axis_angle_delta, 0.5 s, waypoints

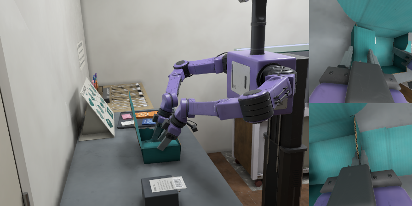R 526 -127 23, 43 0 -90, -4 -100 -2, 7. L 525 95 85, 51 -29 -81, -19 -96 23, 46. Base. Camera 702 1282 624, -13 -95 -28, -99 15 -6

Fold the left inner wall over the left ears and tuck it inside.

right position: 0.1 0.0 -0.9; rotation: -0.68 0.62 -0.39 0.6; gripper: 0.0
left position: 0.6 0.3 0.2; rotation: -0.78 0.05 -0.62 9.8; gripper: 4.6
base: 0.0 0.0 0.0
